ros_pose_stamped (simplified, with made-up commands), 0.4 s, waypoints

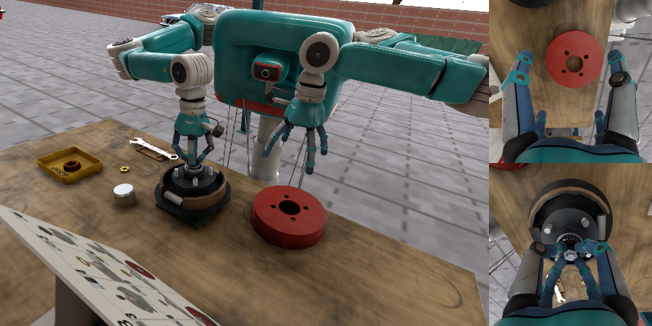R 426 -60 154, 0 0 -100, 50 -87 0, 21, tips 0 -17 122, 18 0 122, 0 17 122, -17 0 122. L 359 181 221, 0 0 -100, -78 -63 1, 126, tips 0 73 123, 72 0 123, 0 -72 123, -73 0 123. Base. Camera 872 271 488, -78 -33 -53, -44 89 9
right_pose: {position: {x: 0.4256, y: -0.0604, z: 0.1544}, orientation: {x: 0.967, y: 0.257, z: -0.001, w: 0.002}}
right_gripper: {position: 0.0208}
right_thumb: {thumb_x: 0.0000, thumb_y: -0.0171, thumb_z: 0.1225}
right_index: {index_x: 0.0176, index_y: 0.0000, index_z: 0.1221}
right_middle: {middle_x: 0.0000, middle_y: 0.0170, middle_z: 0.1220}
right_ring: {ring_x: -0.0171, ring_y: 0.0000, ring_z: 0.1225}
left_pose: {position: {x: 0.3592, y: 0.1811, z: 0.2206}, orientation: {x: 0.903, y: -0.429, z: -0.002, w: 0.002}}
left_gripper: {position: 0.1261}
left_thumb: {thumb_x: 0.0000, thumb_y: 0.0727, thumb_z: 0.1235}
left_index: {index_x: 0.0723, index_y: 0.0000, index_z: 0.1230}
left_middle: {middle_x: 0.0000, middle_y: -0.0723, middle_z: 0.1230}
left_ring: {ring_x: -0.0727, ring_y: 0.0000, ring_z: 0.1230}
base: {forward: 0.0000, left: 0.0000, turn_left: 0.000}

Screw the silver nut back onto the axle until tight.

right_pose: {position: {x: 0.4260, y: -0.0604, z: 0.1550}, orientation: {x: 0.760, y: 0.650, z: -0.003, w: -0.001}}
right_gripper: {position: 0.0340}
right_thumb: {thumb_x: 0.0000, thumb_y: -0.0237, thumb_z: 0.1228}
right_index: {index_x: 0.0240, index_y: 0.0000, index_z: 0.1232}
right_middle: {middle_x: 0.0000, middle_y: 0.0236, middle_z: 0.1226}
right_ring: {ring_x: -0.0239, ring_y: 0.0000, ring_z: 0.1227}
left_pose: {position: {x: 0.3590, y: 0.1811, z: 0.2204}, orientation: {x: 0.903, y: -0.429, z: -0.002, w: 0.002}}
left_thumb: {thumb_x: 0.0000, thumb_y: 0.0726, thumb_z: 0.1235}
left_index: {index_x: 0.0724, index_y: 0.0000, index_z: 0.1236}
left_middle: {middle_x: 0.0000, middle_y: -0.0724, middle_z: 0.1236}
left_ring: {ring_x: -0.0728, ring_y: 0.0000, ring_z: 0.1236}
base: {forward: 0.0001, left: 0.0000, turn_left: 0.000}
